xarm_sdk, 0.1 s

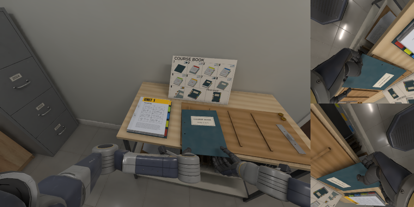R 451 -236 40, 90 35 -26, -24 -10 -96, 26, tips 15 27 125, 21 68 125, 4 68 125, -13 68 122, -27 70 109. L 448 -94 41, 91 -31 -26, 25 -9 96, 0, tips 23 -69 102, 21 -77 127, 3 -74 127, -13 -78 122, -28 -80 109. Base. Camera 115 14 596, 73 14 -66, 19 -98 0
right.set_servo_cartesian([451.3, -236.2, 40.5, -105.2, -0.1, -68.7])
right.set_gripper_position(230)
right.move_thumb(14.9, 26.6, 124.5)
right.move_index(21.0, 67.7, 125.2)
right.move_middle(3.5, 67.5, 124.9)
right.move_ring(-12.7, 68.3, 121.7)
right.move_little(-27.5, 70.2, 109.4)
left.set_servo_cartesian([448.5, -94.1, 41.1, 105.3, -0.3, 71.0])
left.set_gripper_position(0)
left.move_thumb(22.7, -69.2, 102.4)
left.move_index(20.8, -77.1, 126.7)
left.move_middle(3.5, -74.4, 127.1)
left.move_ring(-12.5, -78.2, 121.7)
left.move_little(-27.8, -79.8, 109.4)
base.move(0.0, 0.0, 0.0)

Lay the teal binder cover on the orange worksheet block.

right.set_gripper_position(131)
right.move_thumb(17.3, 43.1, 121.5)
right.move_index(21.4, 68.1, 125.3)
right.move_middle(3.8, 67.0, 125.1)
right.move_ring(-12.7, 77.8, 121.7)
right.move_little(-27.5, 79.7, 109.4)
left.set_servo_cartesian([448.4, -94.1, 41.2, 105.2, -0.2, 71.1])
left.move_thumb(25.8, -85.0, 80.7)
left.move_index(20.6, -62.4, 124.9)
left.move_middle(4.0, -60.7, 123.4)
left.move_ring(-12.5, -77.7, 122.0)
left.move_little(-26.9, -80.0, 109.2)
base.move(0.1, -0.2, 0.0)
